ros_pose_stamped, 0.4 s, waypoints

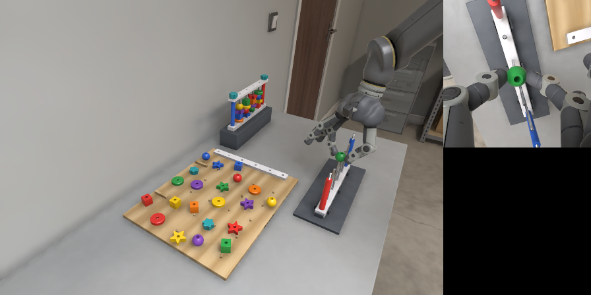R 485 -236 161, 14 16 -98, 91 -41 7, 23, tips 0 -25 176, 30 95 176, 0 22 177, -30 95 176. Base. Camera 469 536 595, 40 -76 -52, -88 -47 1
pose: {position: {x: 0.4847, y: -0.2363, z: 0.1608}, orientation: {x: -0.835, y: -0.540, z: -0.103, w: 0.028}}
gripper: {position: 0.0233}
thumb: {thumb_x: 0.0000, thumb_y: -0.0250, thumb_z: 0.1756}
index: {index_x: 0.0303, index_y: 0.0946, index_z: 0.1761}
middle: {middle_x: 0.0000, middle_y: 0.0216, middle_z: 0.1775}
ring: {ring_x: -0.0303, ring_y: 0.0946, ring_z: 0.1761}
base: {forward: 0.0000, left: 0.0000, turn_left: 0.000}

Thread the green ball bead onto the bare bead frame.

pose: {position: {x: 0.4847, y: -0.2363, z: 0.1258}, orientation: {x: -0.834, y: -0.541, z: -0.106, w: 0.021}}
gripper: {position: 0.0090}
thumb: {thumb_x: 0.0000, thumb_y: -0.0174, thumb_z: 0.1729}
index: {index_x: 0.0303, index_y: 0.0944, index_z: 0.1761}
middle: {middle_x: 0.0000, middle_y: 0.0089, middle_z: 0.1729}
ring: {ring_x: -0.0303, ring_y: 0.0944, ring_z: 0.1761}
base: {forward: 0.0000, left: 0.0000, turn_left: -0.001}
